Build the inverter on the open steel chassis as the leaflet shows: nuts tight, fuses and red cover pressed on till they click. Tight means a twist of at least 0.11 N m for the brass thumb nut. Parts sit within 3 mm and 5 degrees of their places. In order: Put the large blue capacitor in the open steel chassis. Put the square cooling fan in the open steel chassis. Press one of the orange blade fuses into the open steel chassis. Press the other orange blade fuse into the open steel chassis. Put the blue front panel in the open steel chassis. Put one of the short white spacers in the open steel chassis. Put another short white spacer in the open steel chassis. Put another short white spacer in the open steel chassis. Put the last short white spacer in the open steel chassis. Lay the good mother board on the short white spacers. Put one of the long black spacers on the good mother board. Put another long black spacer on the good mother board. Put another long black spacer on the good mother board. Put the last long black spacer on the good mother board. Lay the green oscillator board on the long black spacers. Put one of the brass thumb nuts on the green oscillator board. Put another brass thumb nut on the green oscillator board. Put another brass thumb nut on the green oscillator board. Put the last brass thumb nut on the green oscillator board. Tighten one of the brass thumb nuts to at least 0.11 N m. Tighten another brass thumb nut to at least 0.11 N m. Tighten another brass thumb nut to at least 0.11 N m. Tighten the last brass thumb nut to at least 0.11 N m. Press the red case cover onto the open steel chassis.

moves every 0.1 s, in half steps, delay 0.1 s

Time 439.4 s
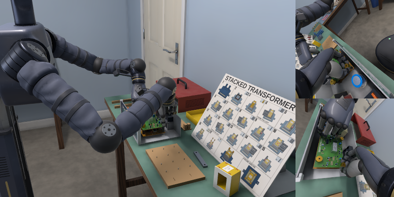C521 R515623504500600499522501598008t513533624i524558626m505555624r490541561l479539555e467591418 L485622526501600500501500600008t517466624i524441626m506446624r490460561l480461555e432585603

Rt505517494i498490496m500494497r500501497l500500498 Lt500480493i497514495m500504498
Rl500501498 Li497515495r500499498l500499498
Rr500501498
Rl500501499
R498498501 Lr499499499l500499499
R495496503t505518494i498489496m500493497r500501499l500501499
hold
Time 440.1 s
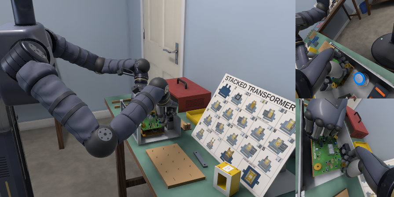C521 R515622504500600500537500593008t513533624i524558625m505555624r490542557l478541552e466592416 L485622526500600500511500599007t516466624i524441626m506447624r490459557l479459551e433585602

Rt506520493i498488496m500492496r499501499 Lt500480492r500498499l500499500
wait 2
R496496501500514500500 L494500501500516500500
R496496501500530500500 L494500501500530500500
R496498501500534500500 L494500501502534499500
R496496501500532500500 L494500501502532499500t499481493i497516494m500502500
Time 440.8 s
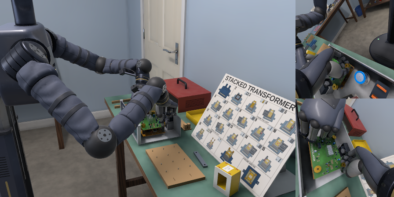C521 R515622504500600500547500588008t513534624i524557626m506556625r489543556l478542551e465593416 L485622526500600499522501598006t516465624i524440626m506448624r490457556l478458551e435584600

R496496501500520500500 L494500501500520500500
hold
R495496503500502500500 L493500502502502500500
hold
Rt508520492i497489495
